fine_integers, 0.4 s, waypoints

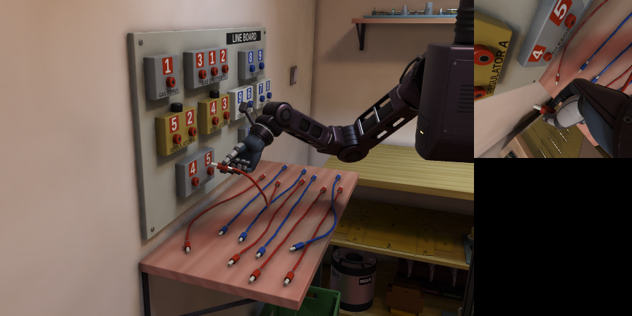R 547 -8 212, 36 93 -10, 33 -23 -92, 3, tips 13 29 105, 13 51 105, 6 38 53, -8 36 47, -18 35 43. Base. Camera 298 962 547, 21 -93 -30, -98 -22 0
54707,-750,21227,-17076,-279,-5754,316,1347,2867,10453,1303,5086,10498,554,3800,5259,-808,3576,4701,-1842,3499,4279,0,0,0

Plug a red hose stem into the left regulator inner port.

57488,-4880,26858,-15462,4487,-5440,0,1537,4337,9941,1508,3755,10020,550,3756,5284,-816,3552,4722,-1796,3429,4353,-17,-3,-3
